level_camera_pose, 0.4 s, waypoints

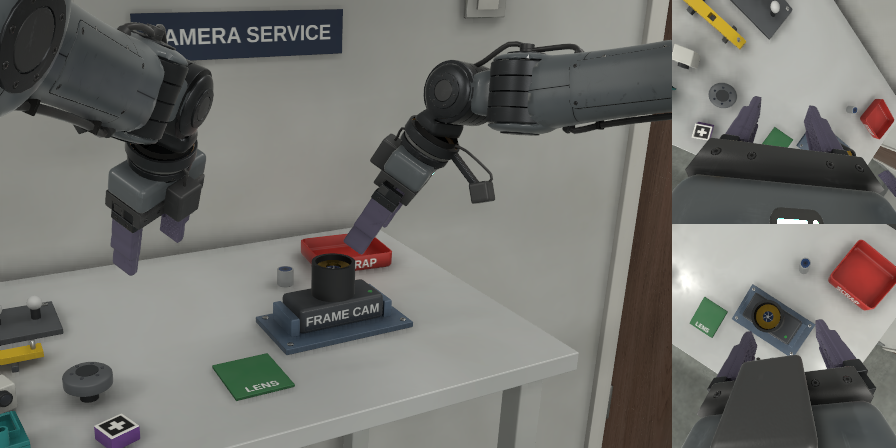R 50 338 954, -47 86 21, 35 -4 94, 86. L -200 318 827, -22 88 41, 55 -24 80, 62. Base. Camera 1270, 1 33 94, 100 -2 0
R513585488453586521535496594086 L450579457478588541555476580062 B500500500

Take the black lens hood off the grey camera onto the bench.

R509587484454587520541500591086
